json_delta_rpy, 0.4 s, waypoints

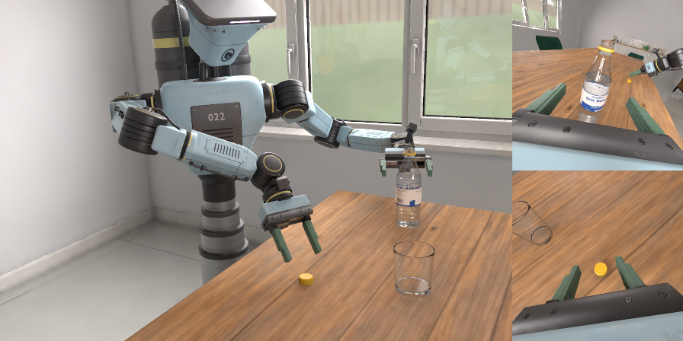R 529 115 825, 69 18 -71, 25 -97 0, 64. L 268 496 890, 90 -41 -13, -41 -91 0, 110. Camera 1469 -148 1295, -94 17 -28, 20 98 -6

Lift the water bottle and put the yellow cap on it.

{"right": {"position": {"x": 0.0, "y": 0.0, "z": -6.0}, "rotation": {"roll": 0.0, "pitch": 0.1, "yaw": 0.0}}, "left": {"position": {"x": 0.0, "y": 0.0, "z": -6.0}, "rotation": {"roll": 0.2, "pitch": 0.3, "yaw": 0.3}}}
